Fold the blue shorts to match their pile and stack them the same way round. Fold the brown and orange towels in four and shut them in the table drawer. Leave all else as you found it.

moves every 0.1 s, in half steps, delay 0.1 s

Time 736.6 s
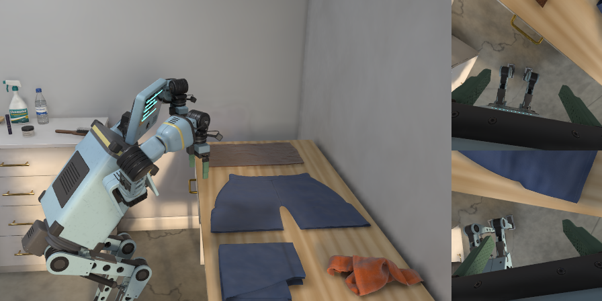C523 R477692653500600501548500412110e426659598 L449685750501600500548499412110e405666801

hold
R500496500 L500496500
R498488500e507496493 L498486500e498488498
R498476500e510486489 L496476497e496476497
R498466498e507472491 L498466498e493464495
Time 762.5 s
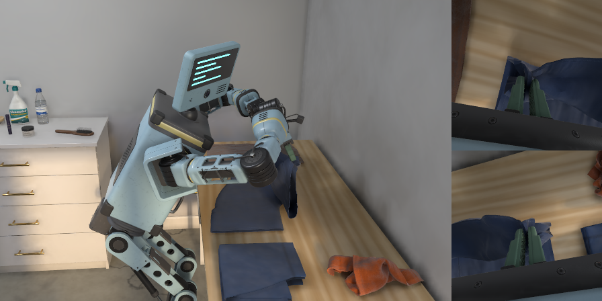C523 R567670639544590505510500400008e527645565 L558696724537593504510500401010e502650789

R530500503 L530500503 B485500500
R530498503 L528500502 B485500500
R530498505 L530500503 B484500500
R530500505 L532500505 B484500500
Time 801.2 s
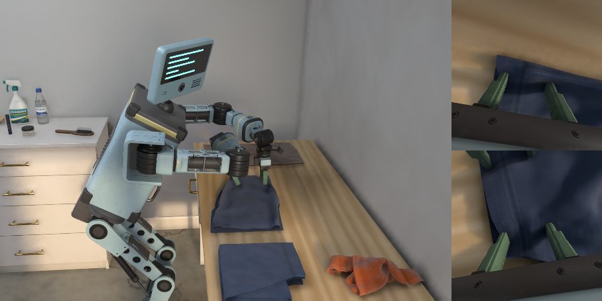C523 R517736722539592505511501401052e515678645 L550736726505600501510500400051e499673785

R501504508498500500493 L500504510500500500493
R500504510500500500490 L500504512500500500490
R501504508500502500490 L500504512500500500492
R498504510500502502490 L500504512500500500490
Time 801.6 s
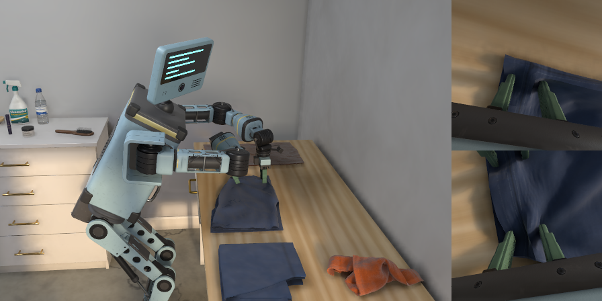C523 R517736724539592505510501401034e514678647 L550736727505600501510500400035e498673786

R498504510498500502500 L498504510
R498504510498498500490 L498504510500500502490
R500504510500500500500 L500504512500500502490
R500504510500500500490 L500504512500500500491
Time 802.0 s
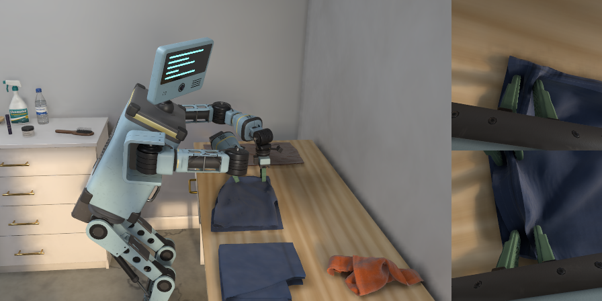C523 R517736726539592504510500401020e514678649 L550736729505600500510500400019e497673788

R499504508500500500490 L500504510
hold
R499504504
R499504504500500502494 L499504504500498500494
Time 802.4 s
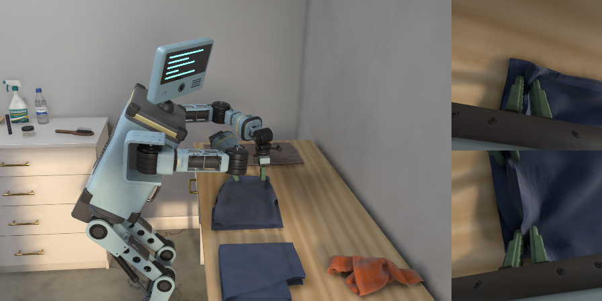C523 R517736727540592504510500400012e513678650 L549736730505600500510500400012e497673788

R500504502500500502494 L499504504500498500494
L501504504500500500495
L502504502502500500495
hold
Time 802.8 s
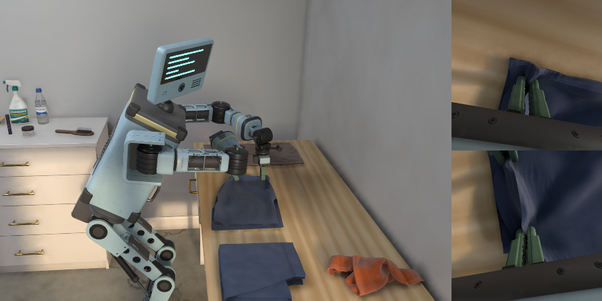C523 R517736727539592503510500400005e513678650 L549736730505600500510500401008e497673789

R500504502500500500490
hold
hold
hold
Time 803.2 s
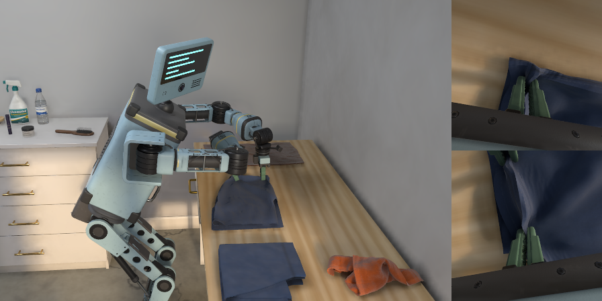C523 R517736727540592503510499400005e513678651 L549736730505600501511500401008e497673788

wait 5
R499504504502498502516 L501504504500500500512
R499502504502498502532 L501502506500500500528
R499502506
R499502508500500500529 L499502506500500500526
R499502508 L499500508
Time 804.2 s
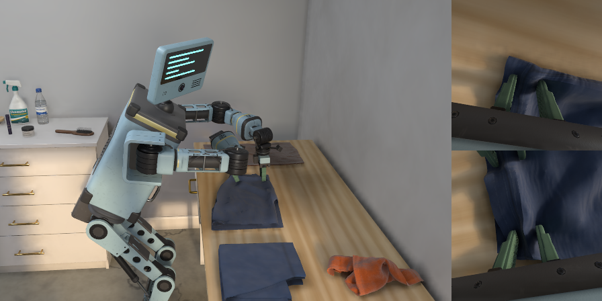C523 R517736728539592504510500401043e513678651 L549736731505600501511500401043e497673789

R499500506500500500503 L499500508500500500503
R499500504
R499500504 L500498502
R497492504e499488506 L500490502
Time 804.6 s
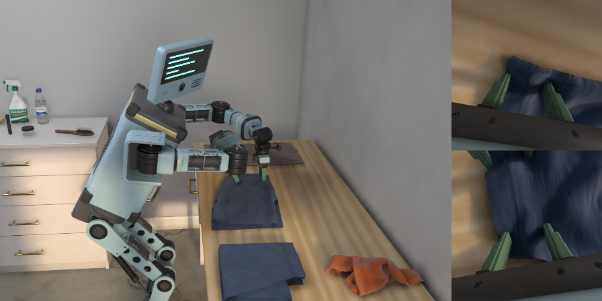C523 R516736729539592504510500401053e513678652 L549736732505600501511500401053e496673790

R495482503500500500504 L501482504500500500503
R493476503 L501478506
R493478505500500500507 L499478506500500500507
R492478511 L498478510
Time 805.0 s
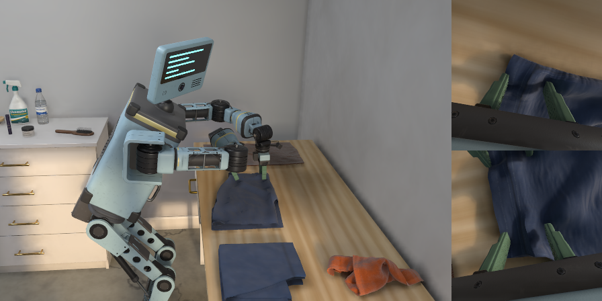C523 R515732730539592504510500401063e513675653 L549732733505600501511500401062e496670791

R493478517500500500507 L498480516500500500507
R495478521 L499480522
R495480519 L499480522
R496488512 L498488512
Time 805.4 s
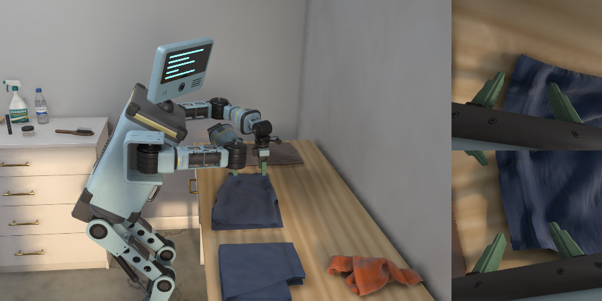C523 R514727733539592504510500401071e512673657 L549727737505600501511500401070e494668794

hold
R500500500
hold
R500502500498500500500 L500502500500500502503
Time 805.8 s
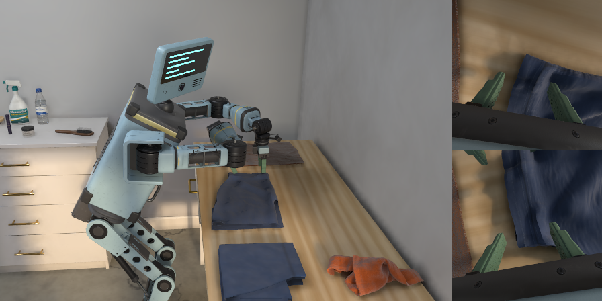C523 R514726734539592504510500401071e512673657 L549726738505600501510500401070e494668795

R502512498496500499500 L500510500496500501500
R505522497494500499504 L498520498494500499500
R506526499492500501500 L498526498492500499500
R506526499492500501500 L499526496492500499503
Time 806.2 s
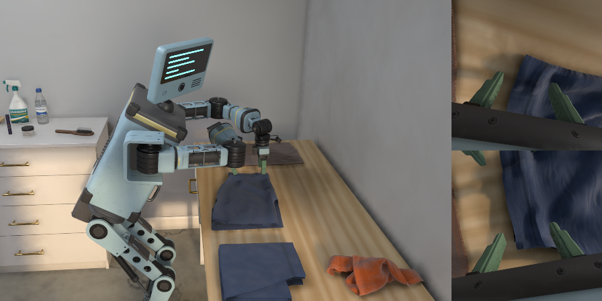C523 R514729734539592501510497401075e511675659 L548729738505600498510497401073e493670796

R505524497492500499500 L499526496492500499500
R505524497494500499500e496502510 L499524496492500499500
R504518499496500499500 L500516498
R502510500 L500512500
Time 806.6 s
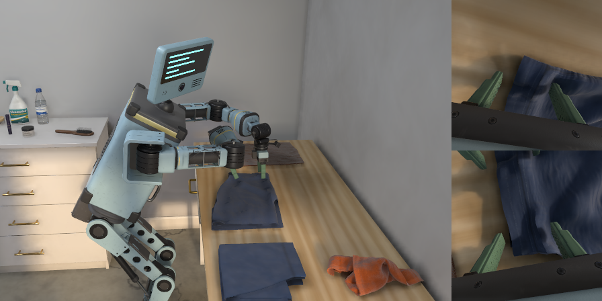C523 R515735733539592496510492401075e510676661 L548735737506600492510491401076e492674797

R502508500 L500508500
R502508498 L500508500
R502508498 L500508500
R502508500 L500508500
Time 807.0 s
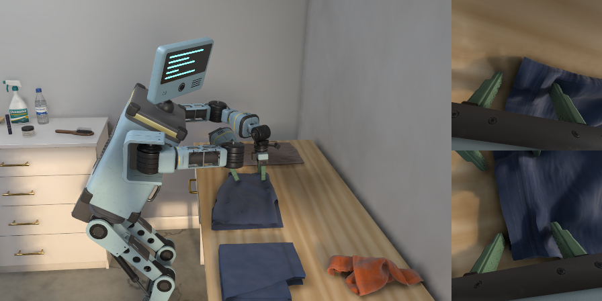C523 R516736733540592496510491401075e510676661 L548736737506599492510491401076e492674797

hold
R502506500500500500503
R502506500498500500503
hold
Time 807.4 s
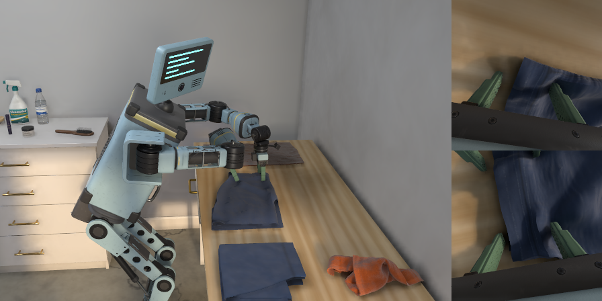C523 R516736733540592497510492401076e510676660 L548736737506600492510492401076e493674797

hold
hold
R502506498498500500492 L501506496498500500492
R501506494498502500484 L501504492496500499484
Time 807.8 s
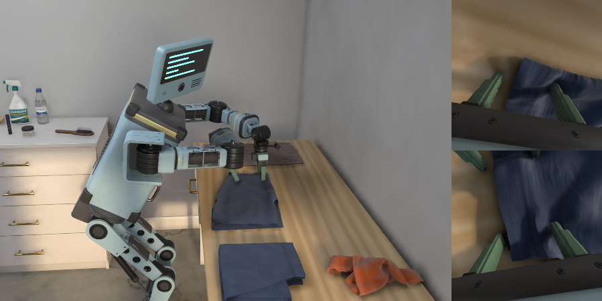C523 R516736733540592496511492401071e510676660 L548737737506600492510492401073e493674797

R502504490496502499500 L502504488
R502504486494500501490 L502504488496500501491
R504504485 L500504486
R504502486494500499490 L500504488494500499490
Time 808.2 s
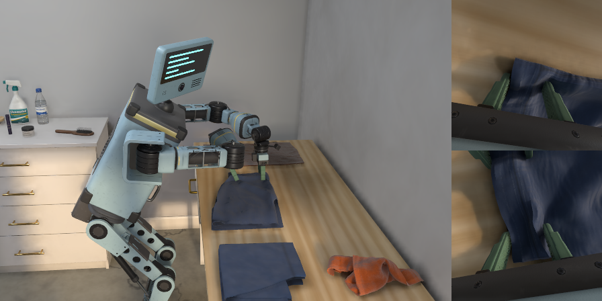C523 R516736732540592495511490401052e511676660 L549737735506599491511490401052e493675796

R504502486492502499490 L500504486494500499490
R502502488492502499492 L502504488494500499490
R502502486492500499500 L502504486494500499490
R502502486492500501490 L502504488492500499492
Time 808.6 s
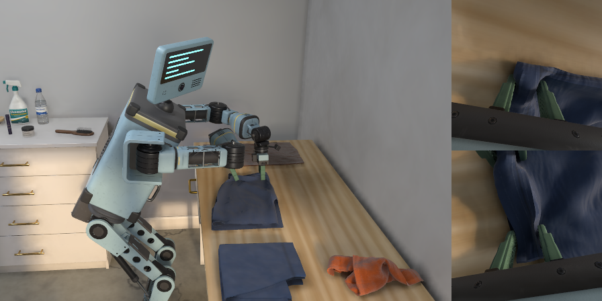C523 R516736730541591491510486402036e511676660 L549737733507599487510486402034e493676796

R502502488492500501490 L500504488490500500500e500500502
R502502490490500498492 L502504490490500500490
R502502490488500498500 L502504488488500498490
R502500490486500500490 L502504490486500498490
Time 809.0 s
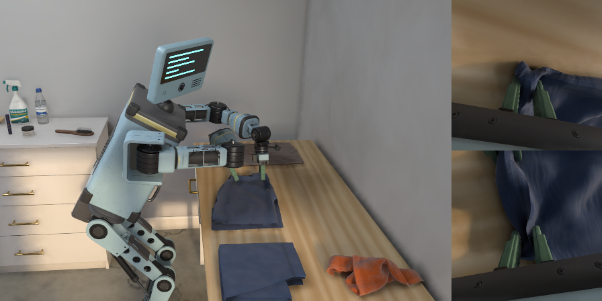C523 R517736728541590485510479403020e510675661 L549736731507598479510479403020e492676797

R502500490486500500490 L501504492488500498490
R501502494490500500500 L501504494490500498500
R501502496494500499500 L501504496494500501500
L500506498498500502494
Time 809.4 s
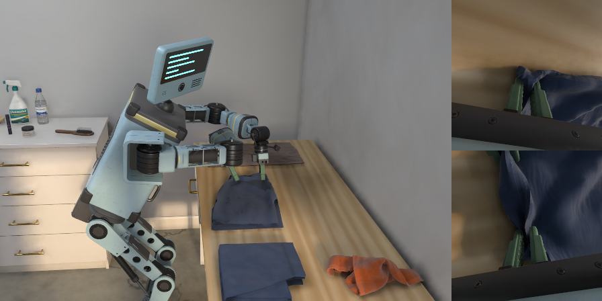C523 R517736726542588478510472405011e509675663 L549736729508596472510471405012e491678799

L500504500500500500494
R500502500500500502495 L500504500500500500494
R500502500500500502495
hold
